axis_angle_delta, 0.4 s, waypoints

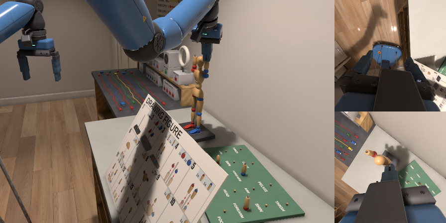R 616 -551 1124, 39 -14 -91, -33 -94 0, 4. L 512 13 1061, 0 0 -100, 0 -100 0, 94. Base. Camera -329 -408 1325, 91 0 -41, 1 -100 3

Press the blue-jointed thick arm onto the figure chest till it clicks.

right position: 0.0 0.1 -0.8; gripper: 0.0
left position: 0.0 0.0 0.0
base: 0.0 0.0 0.0
